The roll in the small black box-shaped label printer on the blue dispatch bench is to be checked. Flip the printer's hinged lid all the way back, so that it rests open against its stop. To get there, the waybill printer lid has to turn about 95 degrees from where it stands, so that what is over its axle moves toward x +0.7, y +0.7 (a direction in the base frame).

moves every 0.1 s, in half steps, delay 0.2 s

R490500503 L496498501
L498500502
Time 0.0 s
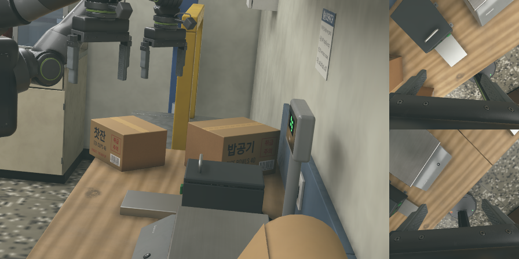C515 R456565581500600500426500433110e390536602 L485578682500600500426500433110e444519744

R492502501 L503504507500504498500
R492502501 L510510514500512498500
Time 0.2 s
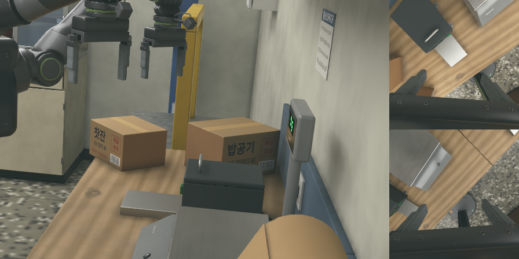C515 R456564581500600500426500433110e390536602 L486578682500600500426500433110e445519744

L522518519499520496500
L531528525499524496500
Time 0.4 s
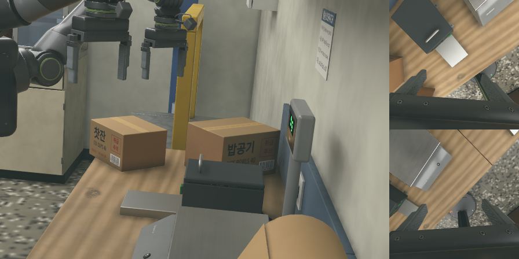C515 R456565581500600500426500433110e391537601 L487579684500600500423500436110e446521745

L538536530501530494500
L542544528501534492500
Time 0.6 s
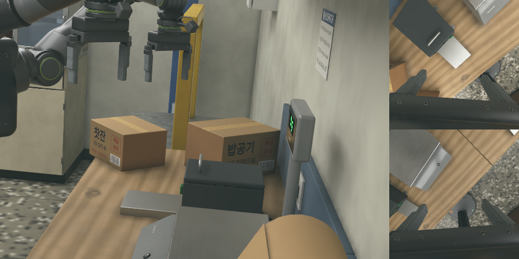C515 R456565581500600500426500433110e391537601 L492583687502600499416502446110e450527749

L545552525499536490500
L546558519501536490500
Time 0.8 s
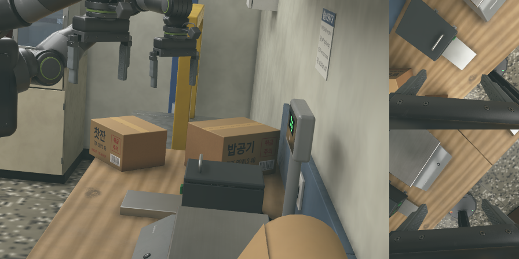C515 R456565581500600500426500433110e391537601 L496587689504600499411504455110e455536752

L545562512501538490500e541590510
L539562508501536490500e542604506
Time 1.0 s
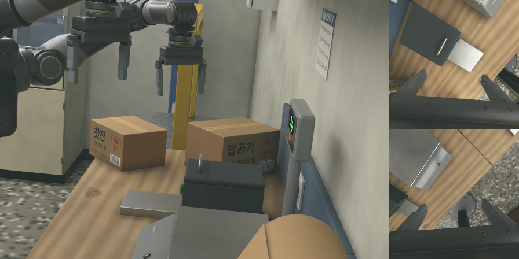C515 R456565581500600500426500433110e391537601 L502594691508600498406507468110e460546755

L534562501501532490500e538604499
L527556496503528490500
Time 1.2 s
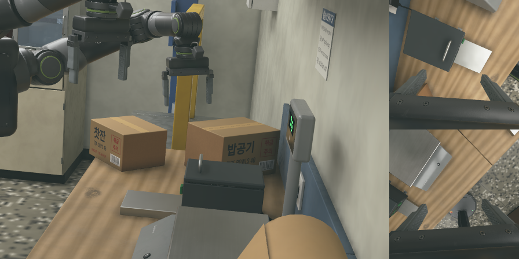C515 R456565581500600500426500433110e391537601 L507601691511599497402510482110e464557756

L521548491501524490500
L516538490501520492500
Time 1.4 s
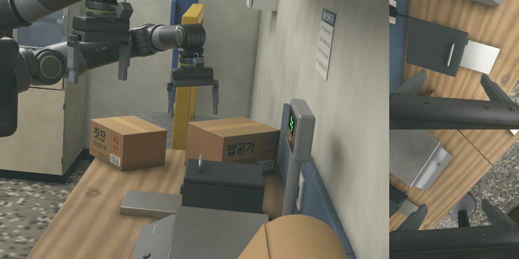C515 R456565581500600500426500433110e391537601 L511607691513599497401513493110e468567755

L507526493503514494500
L503514494500508498500
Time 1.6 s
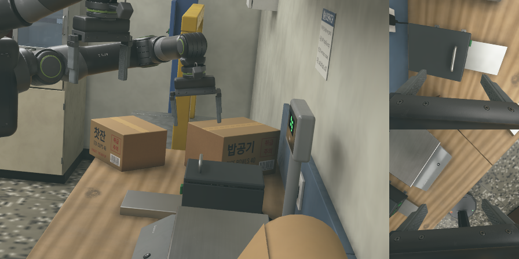C515 R457565581500600500426500433110e391537601 L513612689516599496401516501110e469574754

hold
hold
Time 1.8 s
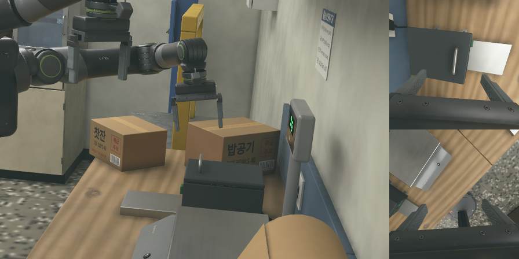C515 R456564581500600500426500433110e391537601 L514614688517599496402517504110e470578753

L493496503500500498500
hold
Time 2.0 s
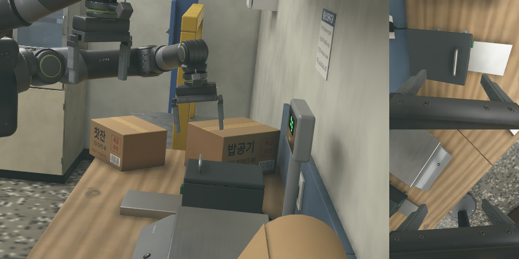C515 R456565581500600500426500433110e391537601 L514614688517599496402517504110e471578753

L496500501500500500460
L498516502500500500460
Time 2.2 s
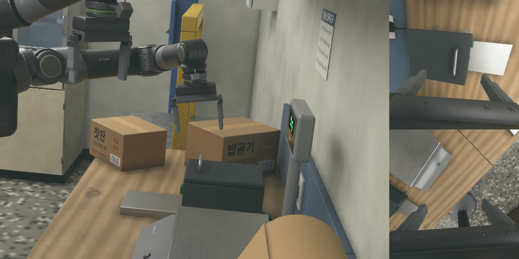C515 R456564581500600500426500433110e391537601 L514614688517598496402517504110e470577753

L502534502500500500460
L504552501
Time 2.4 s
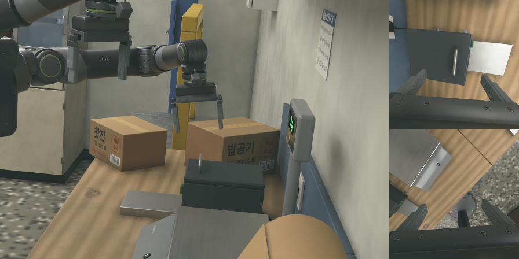C515 R456565581500600500426500433110e391537601 L514617688517598496402517504110e470579753

L504566501
L504566501500500498460
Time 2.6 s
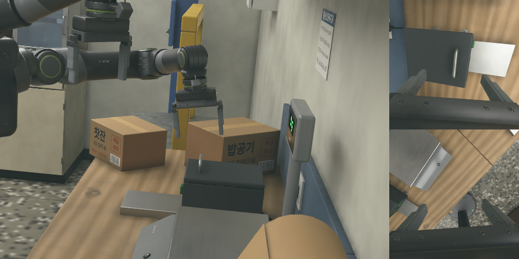C515 R456565581500600500426500433110e391537601 L515624688517598496402517504095e471583753

L504560501500500498460
L504546499500500498463
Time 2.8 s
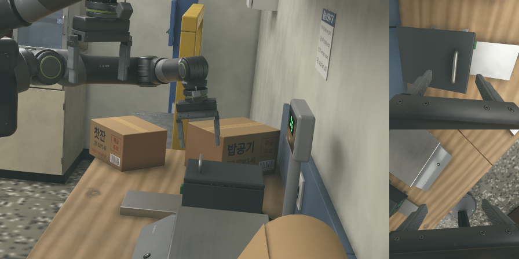C515 R457565581500600500426500433110e391537601 L516631688517598496402517505066e470589753

L502532498500500500460
L500518500500500500460
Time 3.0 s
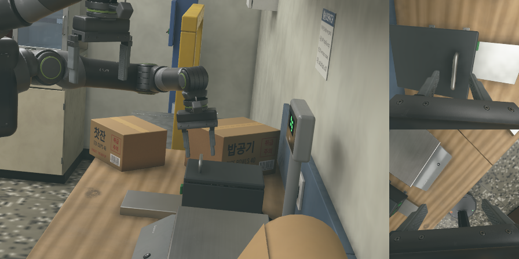C515 R456565581500600500426500433110e391537601 L517635688517598496402518504044e470594752

L498508502500500500470
hold
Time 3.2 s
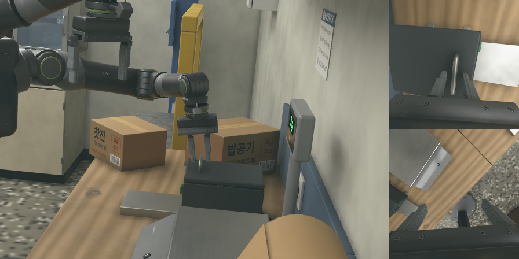C515 R456565581500600500426500433110e391537601 L518638688517598496402517505010e470597751

hold
hold
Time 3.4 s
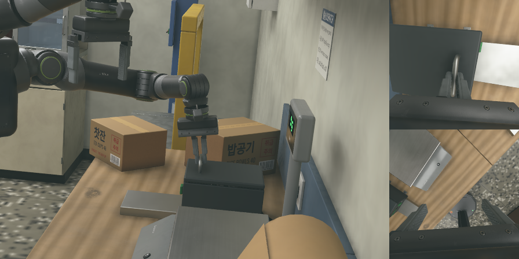C515 R456564581500600500426500433110e391537601 L518638688517598496402517505009e470597751

L498486502499500496500
L502472500499500494500
L510450501499500490500
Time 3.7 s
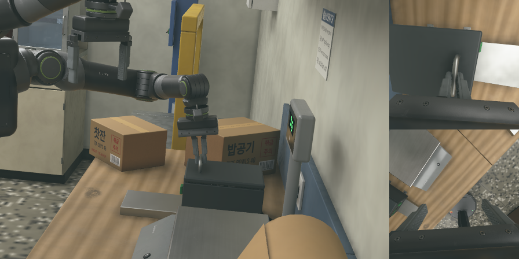C515 R457565581500600500426500433110e391537601 L518638688518598496402518505009e470596752

L518434501500500486500
L528430500500498484500
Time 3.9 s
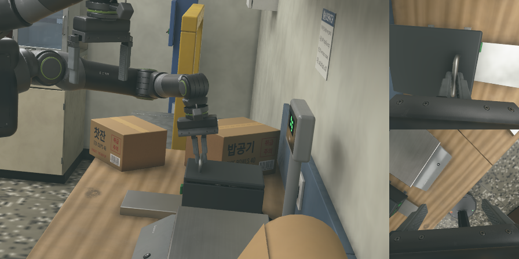C515 R457565581500600500426500433110e391537601 L518635688519598495402520505010e470593752

L538424499498498484500
L549424499498498486500
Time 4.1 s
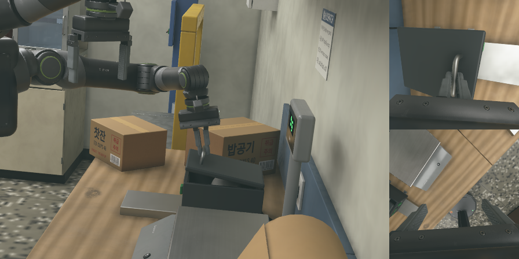C515 R456564581500600500426500433110e391537601 L520628688524597495403524505010e471589752

L557430500500498488500
L563438499
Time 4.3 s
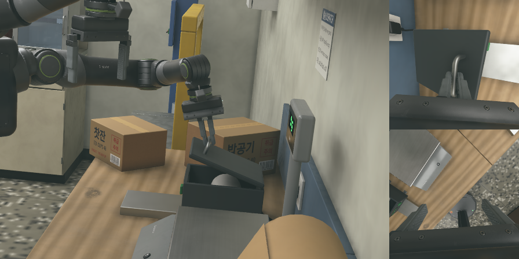C515 R456564581500600500426500433110e391537601 L526618687530595494405530506010e473587749

L569444498501496496500
L573454498500496498500
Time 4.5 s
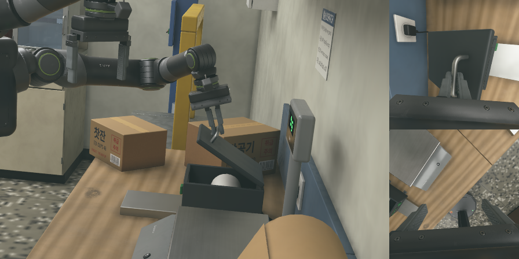C515 R456565581500600500426500433110e391537601 L533611687532595494406532506010e476589743

L575462499500496502500
L579470499501496506500
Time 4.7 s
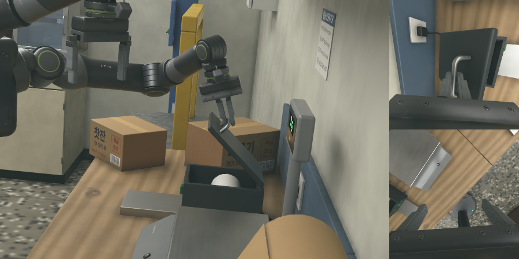C515 R456565581500600500426500433110e391537601 L539606687532595494406532506010e480592734

L579478499501496508500
L567486499501496506500
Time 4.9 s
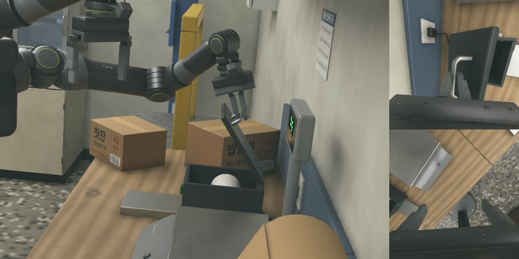C515 R456565581500600500426500433110e391537601 L550602686529596494404529506009e484591723

L550492501501496506500
L534496503501496504500
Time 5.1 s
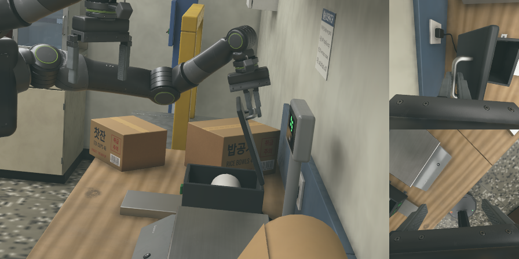C515 R457565581500600500426500433110e391537601 L558600686525597494403525506009e487587713

L520498503502496502510
L508498503502496500508
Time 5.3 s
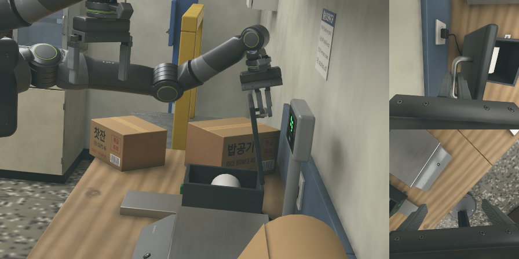C515 R457565581500600500426500433110e391537602 L562600685522597494403523506010e488582706

hold
hold
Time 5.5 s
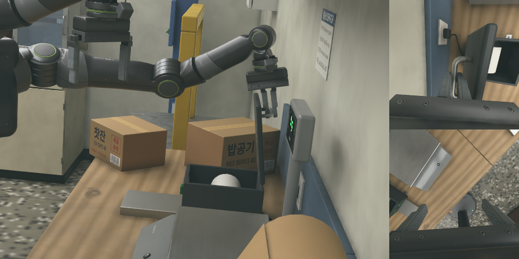C515 R457564581500600500426500433110e391537602 L564600685521598495403522506009e488580704

L494494499501498496500
L490472499499498492500
